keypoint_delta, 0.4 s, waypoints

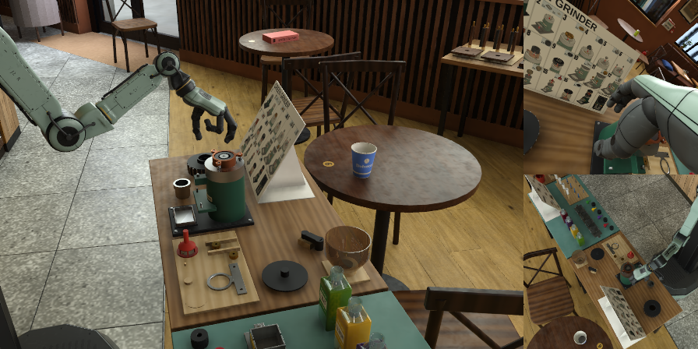R -158 667 1451, -1 100 0, 99 1 -11, 72, tips 20 11 148, 31 101 150, 8 101 150, -13 49 80. Base. Camera 1680, 0 49 87, 100 1 0

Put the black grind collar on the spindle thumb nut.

R458582636495500484504500518t500500500i500501500m500500500r500500500
